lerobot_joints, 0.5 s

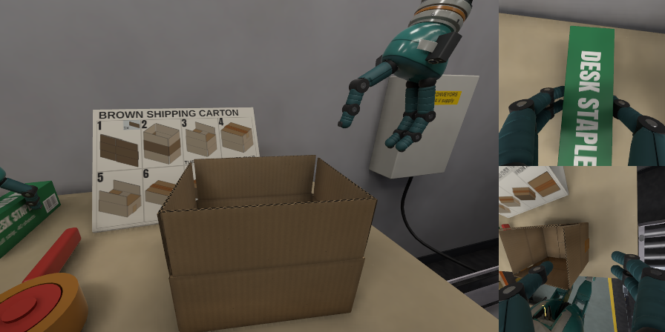R joints 71 54 -36 82 -86 100 -54, 519 -203 247, -3 36 -93, 9 -93 -36, 87, tips 0 -52 146, 12 51 147, -12 52 147. L joints 54 68 -52 61 -107 55 -65, 590 551 57, 40 14 -91, 32 -95 -1, 57, tips 0 45 146, 12 -29 147, -12 -31 147. Torso joints 483. Base. Head 0 20. Camera 201 0 300, 94 0 -34, 0 -100 0
{"right_j1.pos": 70.7, "right_j2.pos": 53.6, "right_j3.pos": -35.6, "right_j4.pos": 82.3, "right_j5.pos": -86.4, "right_j6.pos": 100.2, "right_j7.pos": -54.4, "right_grip.pos": 69, "right_thumb_x.pos": 0.0, "right_thumb_y.pos": -52.2, "right_thumb_z.pos": 145.9, "right_index_x.pos": 11.5, "right_index_y.pos": 51.3, "right_index_z.pos": 146.7, "right_middle_x.pos": -11.5, "right_middle_y.pos": 51.7, "right_middle_z.pos": 146.6, "left_j1.pos": 53.6, "left_j2.pos": 67.7, "left_j3.pos": -51.6, "left_j4.pos": 60.5, "left_j5.pos": -107.4, "left_j6.pos": 54.6, "left_j7.pos": -65.2, "left_grip.pos": 45, "left_thumb_x.pos": 0.0, "left_thumb_y.pos": 44.5, "left_thumb_z.pos": 145.8, "left_index_x.pos": 11.5, "left_index_y.pos": -28.8, "left_index_z.pos": 146.7, "left_middle_x.pos": -11.5, "left_middle_y.pos": -30.9, "left_middle_z.pos": 147.0, "t1.pos": 483.4, "forward.pos": 0.0, "left.pos": 0.0, "turn_left.pos": 0.0, "pan.pos": -0.1, "tilt.pos": 20.1}

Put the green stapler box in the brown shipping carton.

{"right_j1.pos": 70.7, "right_j2.pos": 53.6, "right_j3.pos": -35.6, "right_j4.pos": 82.3, "right_j5.pos": -86.4, "right_j6.pos": 100.2, "right_j7.pos": -54.4, "right_grip.pos": 69, "right_thumb_x.pos": 0.0, "right_thumb_y.pos": -52.4, "right_thumb_z.pos": 145.9, "right_index_x.pos": 11.5, "right_index_y.pos": 50.9, "right_index_z.pos": 146.9, "right_middle_x.pos": -11.5, "right_middle_y.pos": 51.0, "right_middle_z.pos": 146.3, "left_j1.pos": 53.7, "left_j2.pos": 68.1, "left_j3.pos": -51.6, "left_j4.pos": 61.1, "left_j5.pos": -107.3, "left_j6.pos": 55.0, "left_j7.pos": -65.0, "left_grip.pos": 30, "left_thumb_x.pos": 0.0, "left_thumb_y.pos": 16.5, "left_thumb_z.pos": 140.3, "left_index_x.pos": 11.5, "left_index_y.pos": -7.6, "left_index_z.pos": 140.6, "left_middle_x.pos": -11.5, "left_middle_y.pos": -8.2, "left_middle_z.pos": 140.7, "t1.pos": 483.4, "forward.pos": 0.0, "left.pos": 0.0, "turn_left.pos": 0.0, "pan.pos": -0.1, "tilt.pos": 20.0}
